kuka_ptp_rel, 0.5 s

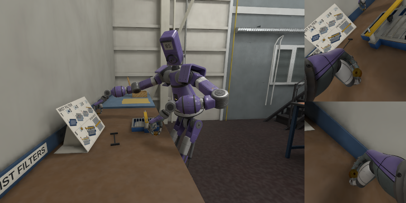R joints 75 41 -34 31 56 -47 -9, 631 -509 54, 0 0 -100, 97 -23 0, 24, tips 15 26 124, 24 66 125, 6 64 125, -10 43 56. L joints 32 71 -37 123 61 -45 -1, 386 224 55, 0 0 -100, -73 69 0, 24, tips 15 -25 124, 24 -64 125, 6 -63 125, -10 -43 56. Torso joints 485. Base. Camera 872 1067 465, -47 -86 -19, -88 48 0

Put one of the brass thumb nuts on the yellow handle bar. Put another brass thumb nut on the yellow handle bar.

R: PTP_REL {A1 1.36, A2 -1.12, A3 0.05, A4 -3.20, A5 0.44, A6 0.66, A7 -2.07}
R: GRIP(9.2)
L: PTP_REL {A1 0.50, A2 -0.65, A3 -0.15, A4 -0.36, A5 -0.04, A6 -0.66, A7 -0.14}
L: GRIP(9.4)
SET_base({forward -46.7, left 65.5, turn_left -14.81})
